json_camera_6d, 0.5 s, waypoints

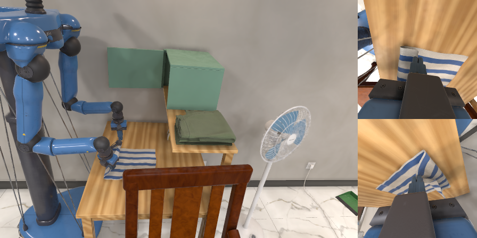R -366 262 1229, 0 64 77, -90 -33 28, 2. L -383 124 1463, -2 88 48, 99 -3 11, 2. Base. Camera 932, 10 -87 -47
{"right": {"position": [-0.366, 0.262, 1.229], "rotation": [-0.434, 0.695, -0.573, -0.901, -0.334, 0.278], "gripper": 0.002}, "left": {"position": [-0.383, 0.124, 1.463], "rotation": [-0.110, -0.482, 0.869, 0.994, -0.034, 0.107], "gripper": 0.002}, "base": [0.000, 0.000, 0.000]}

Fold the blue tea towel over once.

{"right": {"position": [-0.341, 0.288, 1.241], "rotation": [-0.615, 0.562, -0.554, -0.785, -0.501, 0.364], "gripper": 0.000}, "left": {"position": [-0.353, 0.154, 1.477], "rotation": [-0.111, -0.480, 0.870, 0.977, 0.109, 0.184], "gripper": 0.000}, "base": [0.000, 0.000, 0.000]}
